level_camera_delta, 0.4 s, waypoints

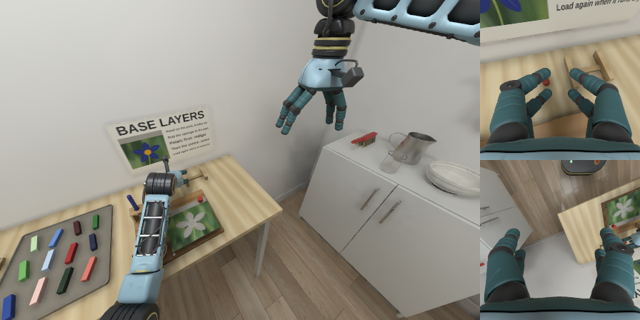R 164 160 355, 0 100 0, -99 0 -16, 112, tips 19 -66 131, 19 66 131, -19 66 131, -19 -66 131. L -271 465 490, -22 61 76, 96 -1 29, 26, tips 19 21 131, 19 -21 131, -19 -21 131, -19 21 131. Base. Camera 547, 0 60 80, 100 0 0

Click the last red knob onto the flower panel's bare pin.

R500500500500500500500 L453533531486491496501t500500500i500499500m500499500r500501500 B500500500
